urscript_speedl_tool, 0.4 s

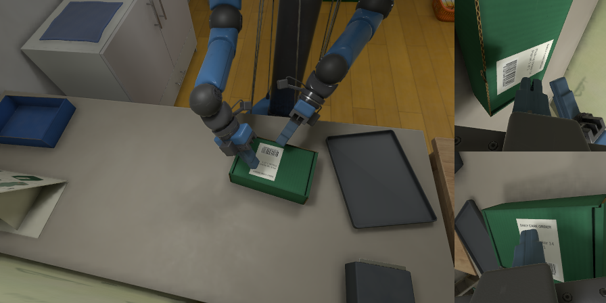R 17 596 293, 48 81 -34, -77 57 28, 0. L 103 596 361, -56 63 -54, -23 -74 -63, 2. Base. Camera 719, -8 87 49, 100 9 0

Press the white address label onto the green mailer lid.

speedl(in_tool([-0.023, 0.041, -0.158, -0.01, -0.01, -0.01]), a=5) # right
rq_move(130) # right
speedl(in_tool([0.078, 0.043, -0.133, 0.00, -0.01, 0.00]), a=5) # left
rq_move(66) # left
set_base([0.000, 0.000, 0.000])
